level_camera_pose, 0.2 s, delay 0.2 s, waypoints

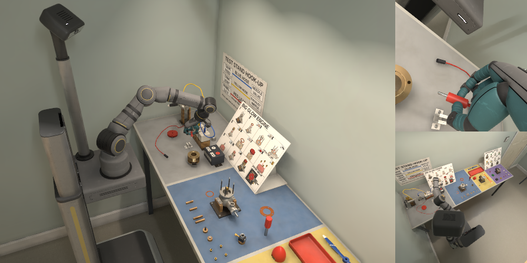R -10 972 1382, 10 98 17, -100 9 4, 1, tips 14 29 90, 16 47 92, 5 37 53. Base. Camera 1108, 1 57 82, 100 -2 0
R497743596510598517400509504001t500500500i500500500m500500500 B500500500

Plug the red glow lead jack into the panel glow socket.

R507740591520589540405508529000t502512494i501488493
